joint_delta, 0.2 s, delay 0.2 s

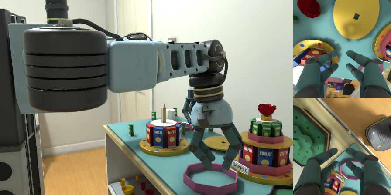R joints 73 80 -74 124 79 -86 -105, 421 -323 164, 15 -5 -99, -84 51 -16, 19, tips 19 -18 131, 19 18 130, -19 17 130, -19 -17 130. L joints 100 28 -113 82 -72 69 -8, 525 103 128, -3 -13 -99, 55 -83 9, 19, tips 19 18 130, 19 -18 130, -19 -17 130, -19 18 130. Torso joints 667. Base. Camera 195 -814 398, 14 97 -18, 99 -15 -2

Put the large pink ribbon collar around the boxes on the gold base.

R415395421528305591642502t500499500i500501501m500502500r500498500 L477324472443447365842503t500501501i500498501m500498501r500502501 B500500500
